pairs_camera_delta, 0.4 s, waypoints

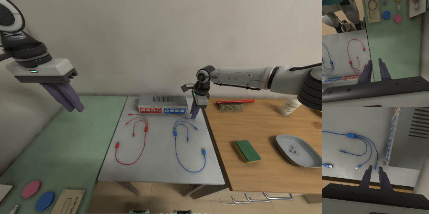R 191 43 635, 0 70 72, 4 -72 70, 25. L -308 2 386, 0 70 72, -100 -1 1, 25. Base. Head 1 46. Camera 528, 0 -70 -72

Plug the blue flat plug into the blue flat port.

R: position x=-1 y=+20 z=+20 rotation rx=+0.0 ry=+4.9 rz=+5.0 | L: position x=+0 y=+0 z=+0 rotation rx=-0.1 ry=+0.0 rz=+0.0 | base forward=+0 left=+0 turn_left=+0.0
